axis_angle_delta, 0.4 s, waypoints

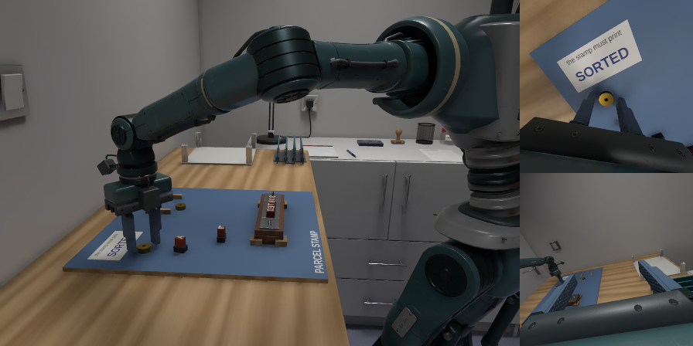R 400 -2 318, 49 87 -7, 87 -49 -4, 110. L 231 685 29, 0 0 -100, 26 -96 0, 38. Base. Camera -451 830 363, 83 -48 -29, -50 -87 1

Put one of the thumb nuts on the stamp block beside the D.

left position: 0.0 0.0 -0.8; rotation: 0.50 -0.84 0.21 0.1
base: 0.0 0.0 0.0
